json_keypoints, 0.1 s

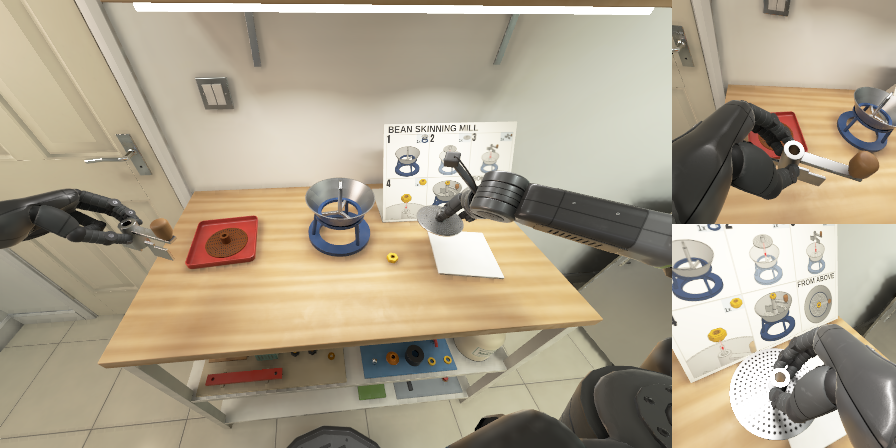R 445 -457 136, 42 19 -89, 41 -91 0, 17, tips 15 32 123, 24 65 125, 6 63 125, -10 42 56, -22 42 51. L 472 192 262, -7 -70 -71, -100 9 0, 17, tips 16 -31 124, 24 -64 125, 6 -63 125, -11 -43 56, -22 -42 51. Base. Head -20 41. Camera 83 -29 550, 69 -26 -68, -34 -94 1
{"right": {"points": [394.4, -479.4, 242.6, 437.7, -440.0, 136.2, 453.0, -474.0, 136.4], "thumb": [15.2, 31.6, 123.5], "index": [23.5, 64.7, 124.6], "middle": [5.6, 63.3, 124.8], "ring": [-10.5, 42.3, 56.0], "little": [-22.1, 42.1, 50.8]}, "left": {"points": [480.3, 276.3, 347.4, 453.7, 193.8, 262.4, 490.8, 190.4, 262.3], "thumb": [15.6, -31.4, 123.5], "index": [24.0, -64.2, 124.9], "middle": [6.2, -63.1, 124.6], "ring": [-10.5, -42.9, 56.2], "little": [-22.1, -42.0, 50.8]}, "base": [0.0, 0.0, 0.000], "head": [-0.346, 0.719]}

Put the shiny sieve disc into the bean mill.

{"right": {"points": [425.2, -442.2, 275.2, 466.6, -404.2, 168.6, 478.5, -423.3, 168.8], "thumb": [17.2, 49.4, 117.7], "index": [22.4, 55.9, 122.1], "middle": [5.3, 53.4, 120.6], "ring": [-10.7, 42.5, 55.8], "little": [-21.4, 41.3, 51.4]}, "left": {"points": [480.8, 276.7, 347.5, 461.6, 193.4, 262.6, 483.7, 191.4, 262.5], "thumb": [19.5, -52.6, 115.4], "index": [21.6, -50.9, 120.5], "middle": [5.7, -56.0, 122.2], "ring": [-10.3, -42.7, 56.4], "little": [-21.5, -41.6, 50.9]}, "base": [0.1, 0.0, 0.000]}
